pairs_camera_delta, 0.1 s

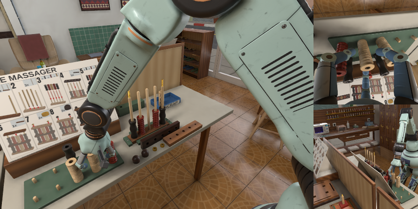R -226 187 567, -30 71 64, -95 -21 -22, 56, tips 0 -36 146, 31 18 146, -31 18 146. Base. Camera 1360, -2 -85 -53

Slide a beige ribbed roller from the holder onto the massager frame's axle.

position x=-1 y=-1 z=+2 grip=-5 thumb thumb_x=+0 thumb_y=+2 thumb_z=-1 index index_x=-4 index_y=-2 index_z=+0 middle middle_x=+4 middle_y=-2 middle_z=+0 | base forward=+0 left=+0 turn_left=+0.0
